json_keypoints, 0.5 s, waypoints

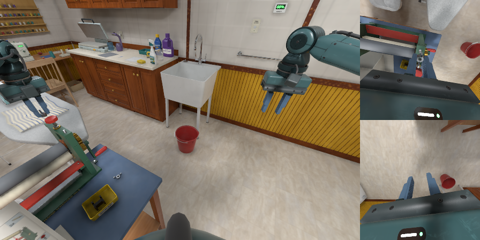R 518 -320 353, 0 1 -100, 27 96 1, 34. L 553 517 319, -1 2 -100, 85 -52 -2, 17. Base. Camera 115 0 623, 79 -1 -62, -1 -100 0
{"right": {"points": [518.3, -320.8, 472.8, 510.6, -345.6, 352.6, 524.9, -293.8, 353.0]}, "left": {"points": [554.1, 515.2, 438.8, 568.7, 507.4, 318.5, 537.3, 526.6, 319.1]}, "base": [0.0, 0.0, 0.000]}

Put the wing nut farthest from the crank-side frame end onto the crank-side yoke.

{"right": {"points": [517.9, -321.0, 472.5, 510.9, -345.9, 352.3, 525.0, -294.1, 352.8]}, "left": {"points": [555.1, 515.9, 432.5, 567.3, 509.9, 312.4, 541.4, 524.8, 312.7]}, "base": [0.1, 0.0, 0.000]}
